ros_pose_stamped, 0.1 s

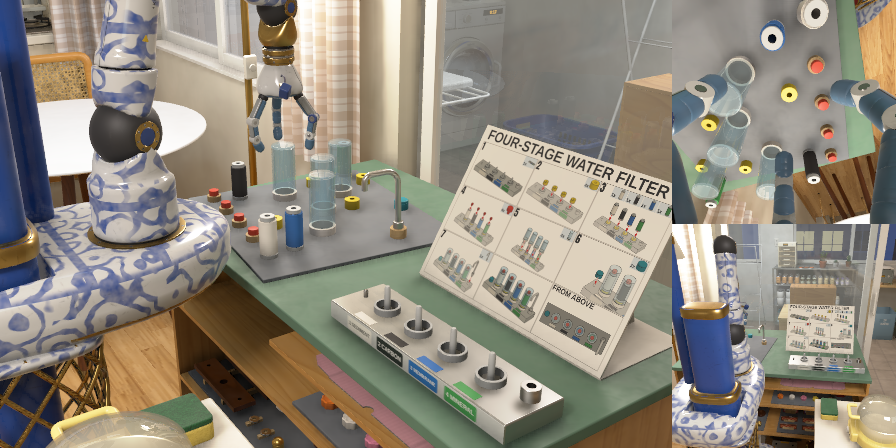R 395 98 219, -1 0 -100, -60 80 0, 88, tips 0 -57 147, 42 25 147, -42 25 147. Base. Camera -337 -1198 659, 51 77 -38, 83 -56 -1
pose: {position: {x: 0.3955, y: 0.0985, z: 0.2193}, orientation: {x: 0.316, y: -0.949, z: 0.000, w: 0.006}}
gripper: {position: 0.0876}
thumb: {thumb_x: 0.0000, thumb_y: -0.0573, thumb_z: 0.1468}
index: {index_x: 0.0424, index_y: 0.0246, index_z: 0.1468}
middle: {middle_x: -0.0424, middle_y: 0.0246, middle_z: 0.1468}
base: {forward: 0.0000, left: 0.0000, turn_left: 0.000}

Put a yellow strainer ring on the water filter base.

pose: {position: {x: 0.4009, y: 0.1408, z: 0.1880}, orientation: {x: 0.394, y: -0.919, z: -0.002, w: 0.002}}
gripper: {position: 0.0688}
thumb: {thumb_x: 0.0000, thumb_y: -0.0483, thumb_z: 0.1468}
index: {index_x: 0.0324, index_y: 0.0186, index_z: 0.1468}
middle: {middle_x: -0.0324, middle_y: 0.0186, middle_z: 0.1468}
